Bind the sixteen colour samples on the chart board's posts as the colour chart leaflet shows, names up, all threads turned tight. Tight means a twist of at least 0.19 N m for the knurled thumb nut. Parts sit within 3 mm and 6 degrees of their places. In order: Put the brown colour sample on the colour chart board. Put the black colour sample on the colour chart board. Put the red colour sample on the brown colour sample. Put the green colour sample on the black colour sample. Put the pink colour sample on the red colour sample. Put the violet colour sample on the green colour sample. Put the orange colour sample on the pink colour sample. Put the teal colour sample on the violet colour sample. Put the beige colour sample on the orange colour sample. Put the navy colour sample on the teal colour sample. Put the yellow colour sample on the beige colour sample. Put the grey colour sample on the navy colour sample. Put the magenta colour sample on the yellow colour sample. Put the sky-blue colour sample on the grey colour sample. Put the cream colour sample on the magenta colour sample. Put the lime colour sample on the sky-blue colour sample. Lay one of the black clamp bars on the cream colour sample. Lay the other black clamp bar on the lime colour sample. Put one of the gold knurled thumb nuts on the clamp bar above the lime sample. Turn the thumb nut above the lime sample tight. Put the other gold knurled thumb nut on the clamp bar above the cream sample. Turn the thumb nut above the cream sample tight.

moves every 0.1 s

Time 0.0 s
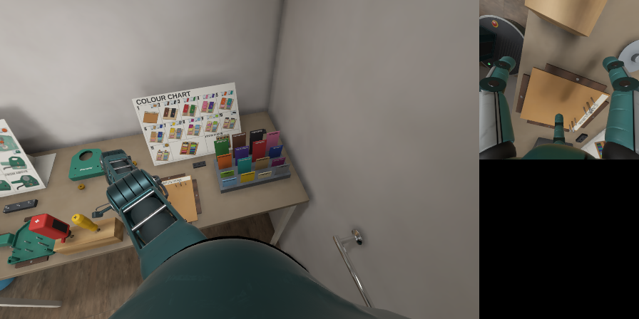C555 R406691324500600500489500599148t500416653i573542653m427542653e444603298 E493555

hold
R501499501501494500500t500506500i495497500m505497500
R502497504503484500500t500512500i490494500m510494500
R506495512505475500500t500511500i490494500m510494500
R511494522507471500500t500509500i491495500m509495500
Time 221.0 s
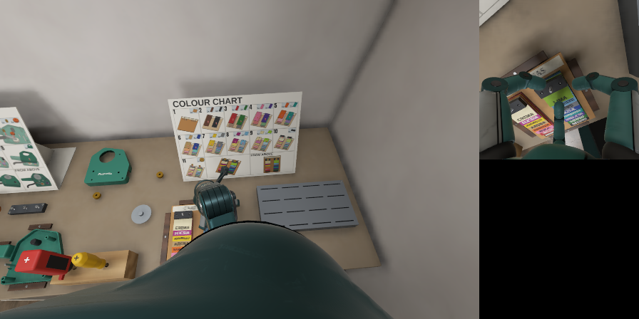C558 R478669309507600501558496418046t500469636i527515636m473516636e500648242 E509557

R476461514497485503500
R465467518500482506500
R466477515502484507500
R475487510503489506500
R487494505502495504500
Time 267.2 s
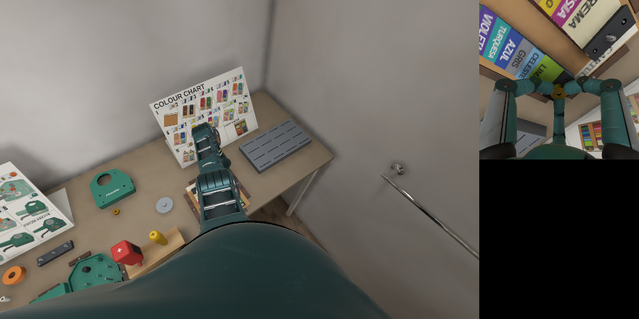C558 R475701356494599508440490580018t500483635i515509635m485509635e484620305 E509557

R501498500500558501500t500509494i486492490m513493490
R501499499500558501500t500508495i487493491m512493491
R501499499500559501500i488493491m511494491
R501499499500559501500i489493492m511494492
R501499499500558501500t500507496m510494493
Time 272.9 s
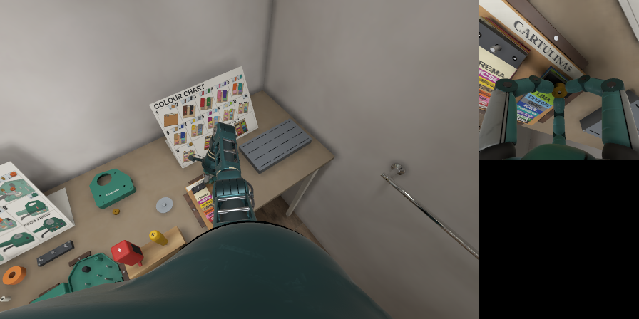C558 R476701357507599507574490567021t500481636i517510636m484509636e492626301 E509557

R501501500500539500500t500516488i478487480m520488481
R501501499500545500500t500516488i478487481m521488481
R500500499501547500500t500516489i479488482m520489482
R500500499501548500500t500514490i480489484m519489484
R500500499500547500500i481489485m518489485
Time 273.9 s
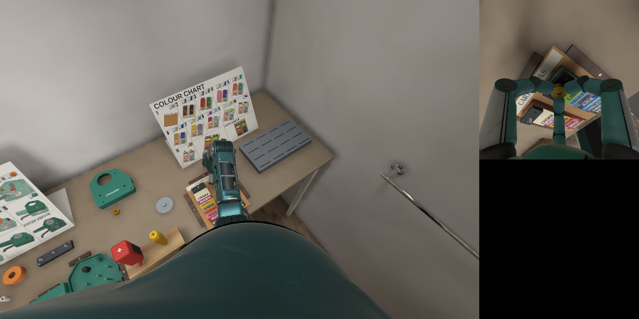C558 R476701356506599492560489420018t500482635i515509635m485509635e493639282 E509557

R500500499501530500500i484491487m515491488
R499500499501517500500
Rt500512492i487492490
hold
R499500500500501500500
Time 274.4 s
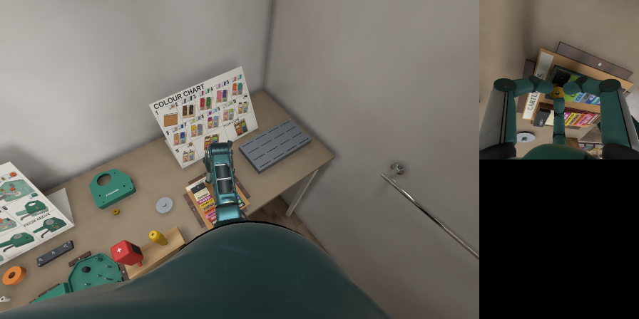C558 R476701356504600491542490410018t500481636i514508635m485509636e492640280 E509557

Rt500510494i490494493m512493491
Rt500503498i496498498m504497497
R499499500500499500500t500499500i501500500m499500500
R499499500500494500500t500499500
R500500501500486499500t500498500i502501500m498501500
R500500500500469499500t500498500m497501500
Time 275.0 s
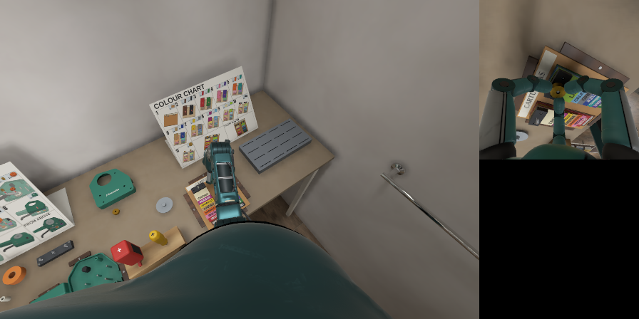C558 R476701356506599492556489418023t500478636i516509635m484509636e493640281 E509557

R501500500500452500500i501501499
R501500501500443500500t500498499
R500500501500441500500t500499499
R500499501499440500500t500500499i501501501
R500499501499443501500t500501500i502501501m499500500
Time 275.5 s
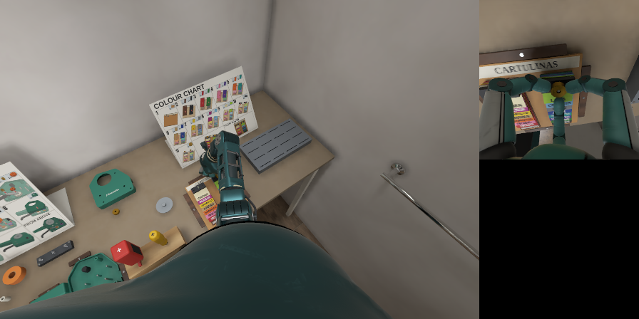C558 R476700356511599501599489508026t500477635i518510635m482510636e494634290 E509557

R500500501499462501500
Rt500501501
R500500500500498500500t500500501
R500499500i501500501m499500501
hold
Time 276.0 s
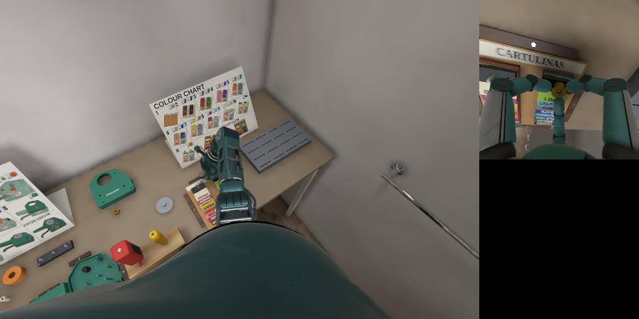C558 R476700356510599503595490531028t500477636i519511636m481511636e494631295 E509557

Rt500502500i499499501m501499501
R500501501500502500500t500505500i496498500m504498500
R500501500500504500500t500505500m505497500
R500501500500507500500t500504500i496497500
R501501500500513500500t500505496i492495494m508495494
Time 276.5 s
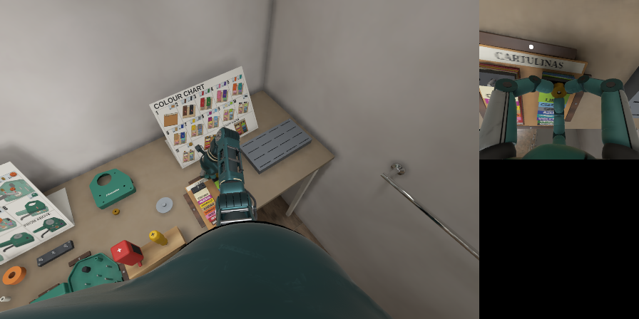C558 R476701356510599502597490523021t500481637i516509637m484509637e494632294 E509557

R501501500500526500500t500512491i483490486m517490486
R501501500500540500500t500516487i479488480m521488480
R501501500500548500500t500514490i480488483m518489484
R501500499500549500500t500513491i481489484
R499500498501549500500t500513492i484491487m519489485
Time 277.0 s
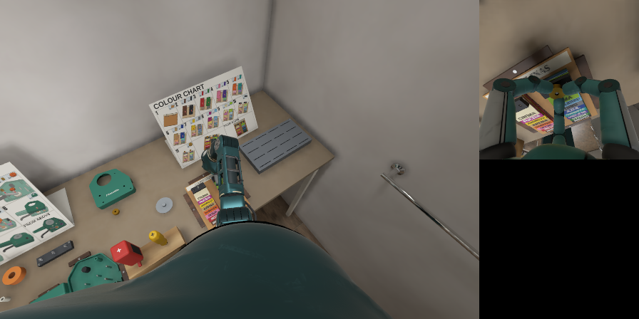C558 R476701356509599494586489450018t500481635i513508634m485509636e494637286 E509557

R498501498501549500500i486492488
R498501500501544500500t500514491m518489484
R499501499501536500500
R499500499501522500500t500511492i486491489m517489485
Rt500512493
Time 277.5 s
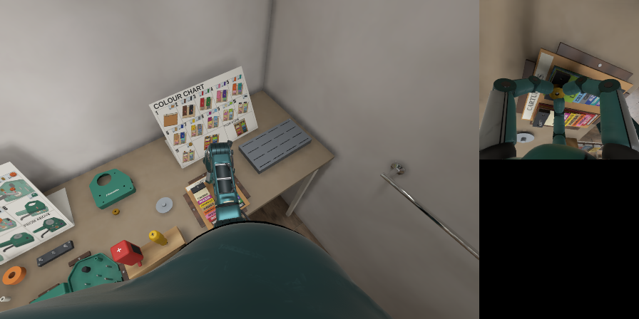C558 R476701356504600491543490410018t500481635i513508634m485509636e492640280 E509557

Rt500513492i487492490m517489485
R498501500500501500500m517489485
hold
Rt500511494i489493492m514491488
R498499500500500500500t500504498i495497497m506496496
R498498500500499500500t500499500i500500501m500500501
R498498500500495500500t500499500i501501500m499501500
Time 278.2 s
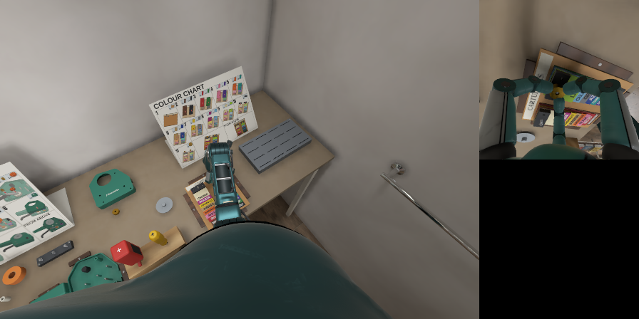C558 R476701356505599491543490410019t500480636i514508635m485509637e492640280 E509557

R500499500500488500500t500498500i502501500m498501500
R501500500500471500500t500498499i502501499m498501499
R501500500499454500500
R500500500499444500500t500499499
R501500501500441500500
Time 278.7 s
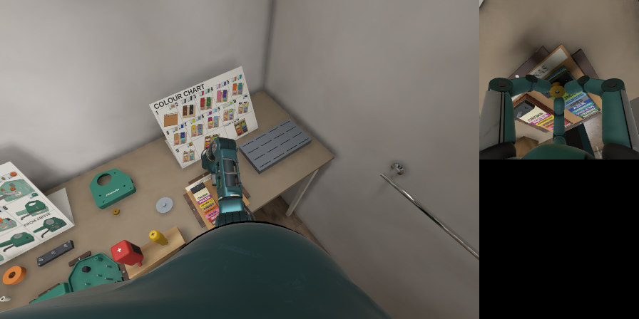C558 R476701356510599495587489453025t500477635i516509634m482510636e494637285 E509557

R501500501500440501500
R500499501500441501500t500501500i502501500m498501500
R500499501500460501500
hold
R500500500499497500500t500500501i501501501
